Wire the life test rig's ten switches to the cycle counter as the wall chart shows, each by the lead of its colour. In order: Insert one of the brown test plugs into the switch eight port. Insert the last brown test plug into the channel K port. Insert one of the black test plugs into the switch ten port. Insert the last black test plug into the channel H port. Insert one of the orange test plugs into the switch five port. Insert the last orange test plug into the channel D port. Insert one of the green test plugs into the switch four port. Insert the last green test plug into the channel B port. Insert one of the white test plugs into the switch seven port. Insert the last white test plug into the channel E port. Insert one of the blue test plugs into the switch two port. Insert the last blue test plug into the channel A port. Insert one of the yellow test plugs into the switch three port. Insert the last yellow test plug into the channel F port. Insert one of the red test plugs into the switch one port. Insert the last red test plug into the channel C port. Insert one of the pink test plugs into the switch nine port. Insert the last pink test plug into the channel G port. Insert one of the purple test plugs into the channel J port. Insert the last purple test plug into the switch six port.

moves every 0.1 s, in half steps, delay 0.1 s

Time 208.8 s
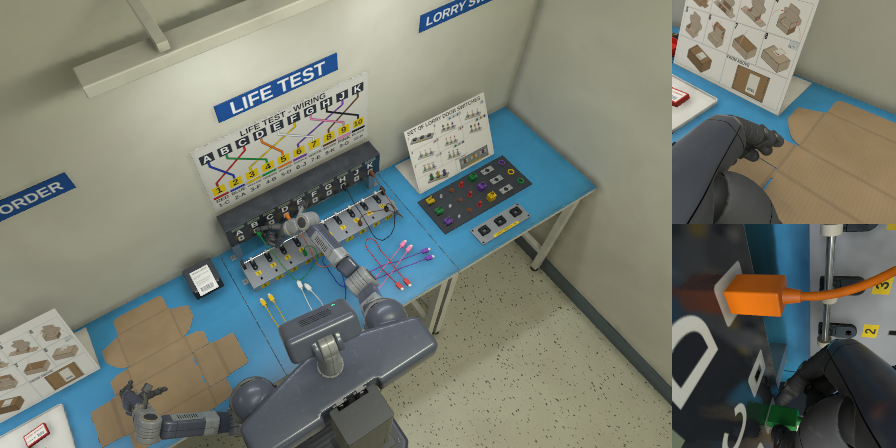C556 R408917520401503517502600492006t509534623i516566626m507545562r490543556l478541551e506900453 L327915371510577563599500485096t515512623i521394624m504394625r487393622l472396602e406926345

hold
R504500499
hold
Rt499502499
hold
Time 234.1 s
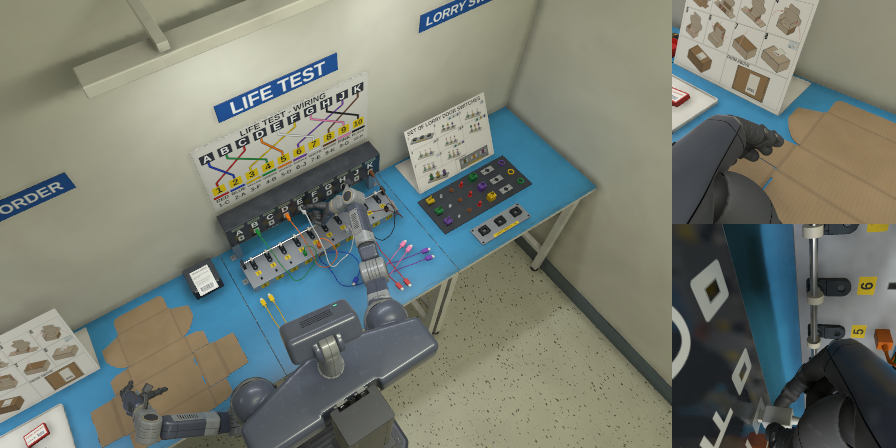C556 R452917543402507518506599491004t514534624i516560625m507545563r490544556l478541551e517893460 L328915371510577563599500485096t515512623i521394624m504394625r487393622l472396602e406926345

R490490507491500494500t507528488i506470486m500500501r500499500
R487488510489500492500t507530486i506469484
R485488513489500492500i506468484
R483486514490502493500t508529487i507468484r499500499
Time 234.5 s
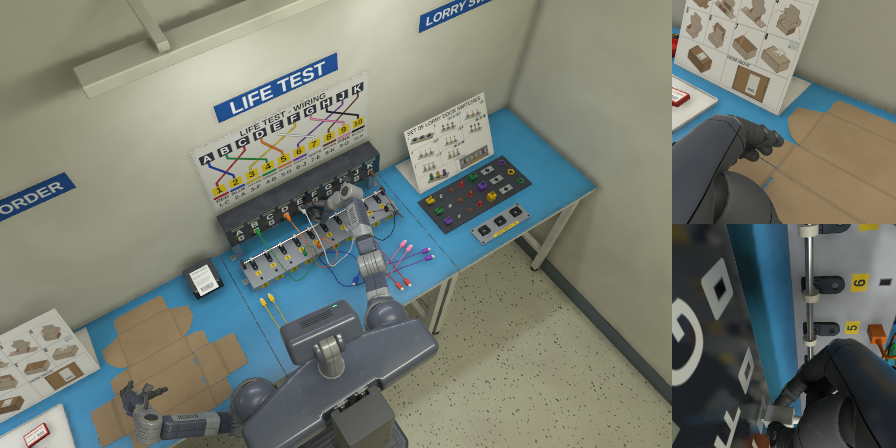C556 R452916544402514517511598483002t513536623i516561625m507545563r490543556l478541551e515887463 L328915371510577563599500485096t515512623i521394624m504394625r487393622l472396602e406926345

R483488514493502496500
hold
R486488509t508527487m500500499
hold
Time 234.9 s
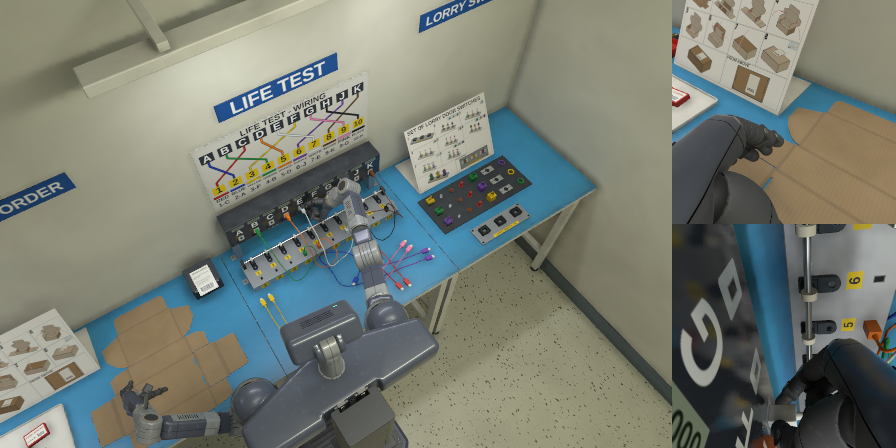C556 R451916546403518516514597478001t511538622i515562626m507545563r489543556l478541551e511875466 L328915371510577563599500485096t515512623i521394624m504394625r487393622l472396602e406926345

hold
hold
hold
R490496502511502508500t505513496i503481494
R496502499520500514500t501500500i500499500
